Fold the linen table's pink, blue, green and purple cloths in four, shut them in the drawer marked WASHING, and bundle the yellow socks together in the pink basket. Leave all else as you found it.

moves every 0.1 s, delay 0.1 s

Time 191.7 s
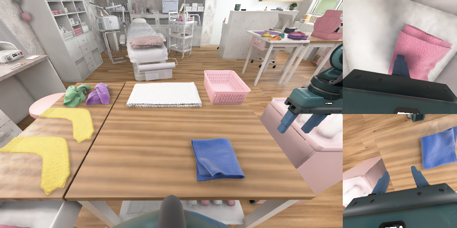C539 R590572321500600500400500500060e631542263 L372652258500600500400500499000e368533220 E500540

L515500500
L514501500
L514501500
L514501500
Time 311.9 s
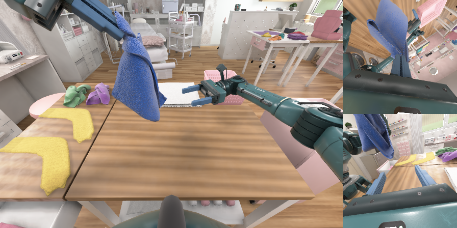C539 R514567359406504465465501594080e586555306 L480510320573565521536438569003e391529290 E500540

hold
hold
hold
hold
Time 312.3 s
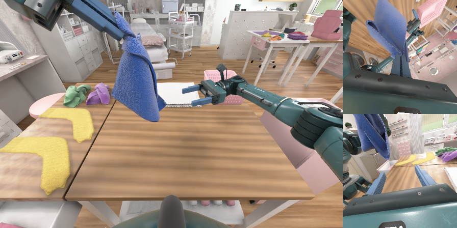C539 R514567359406504465465501594080e586555306 L480510320573565521536438569003e391529290 E500540

hold
hold
hold
hold
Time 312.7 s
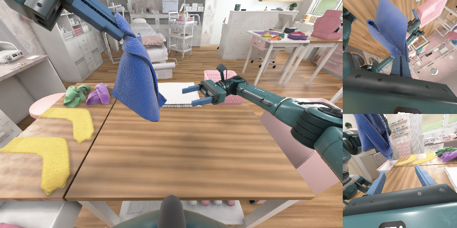C539 R514567359406504465465501594080e586555306 L480510320573565521536438569003e391529290 E500540

hold
hold
hold
hold
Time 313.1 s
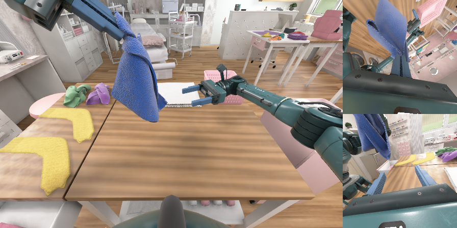C539 R514567359406504465465501594080e586555306 L480510320573565521536438569003e391529290 E500540

hold
hold
hold
hold
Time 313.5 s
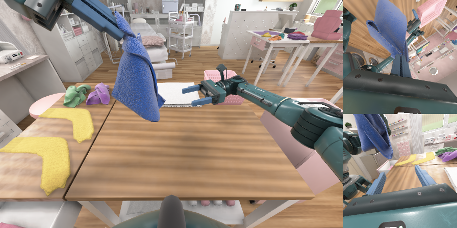C539 R514567359406504465465501594080e586555306 L480510320573565521536438569003e391529290 E500540

hold
hold
hold
hold
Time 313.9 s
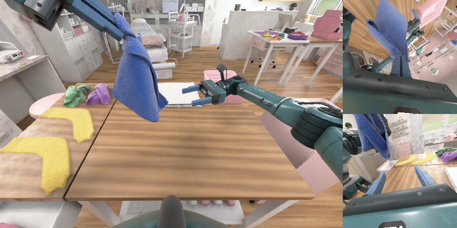C539 R514567359406504465465501594080e586555306 L480510320573565521536438569003e391529290 E500540

hold
hold
hold
hold
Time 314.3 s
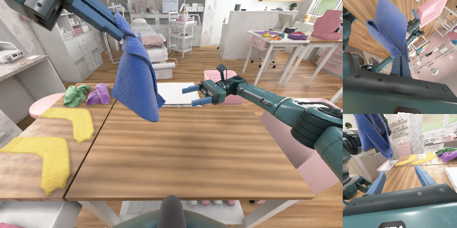C539 R514567359406504465465501594080e586555306 L480510320573565521536438569003e391529290 E500540

hold
hold
hold
hold
hold
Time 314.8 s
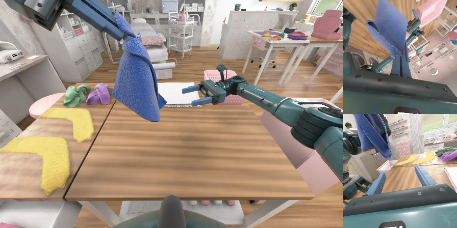C539 R514567359406504465465501594080e586555306 L480510320573565521536438569003e391529290 E500540

hold
hold
hold
hold
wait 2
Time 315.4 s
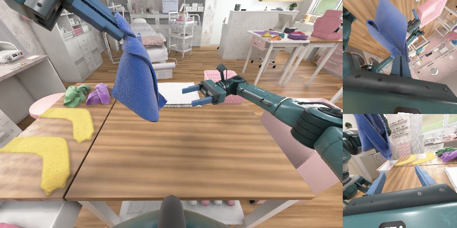C539 R514567359406504465465501594080e586555306 L480510320573565521536438569003e391529290 E500540

hold
hold
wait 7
R496498495500500500510
R491496490
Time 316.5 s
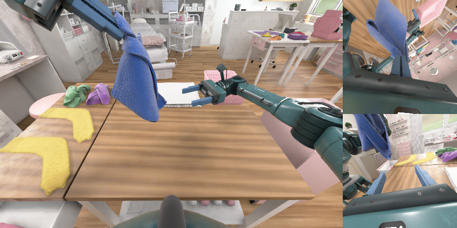C539 R514567359406504466466501594080e587555306 L480510320573565521536438569003e391529290 E500540

R486493484 L500500500501500500500
R483492480
R481491478501500501500
R481491479e512496495
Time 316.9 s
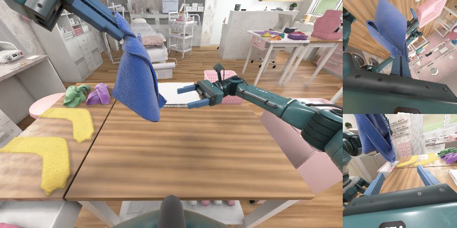C539 R507564351406504465465501594090e594554303 L480510320573565522536437569003e391529290 E500540

R485493483
R490495488
R495497494
R499499498
